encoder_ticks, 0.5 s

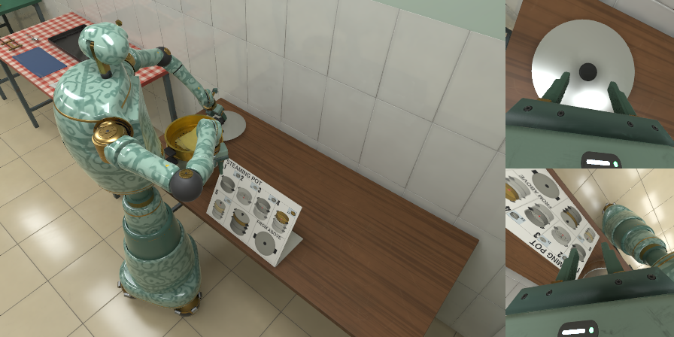R joints 94 52 -100 129 116 -99 8, 338 -197 383, 0 0 -100, -99 -17 0, 42. L joints 55 56 -106 73 47 -45 -63, 431 503 97, 33 33 -88, 71 -70 1, 70. Torso joints 507. Base. Camera 298 -1226 1462, 13 68 -72, 98 -19 -1
3116,2636,906,3514,3367,919,2138,42,2670,2685,847,2878,2582,1535,1332,70,507,0,0,2048

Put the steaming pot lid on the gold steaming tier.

3116,2636,906,3514,3367,919,2138,42,2631,2616,836,2714,2598,1648,1261,70,507,0,0,2048
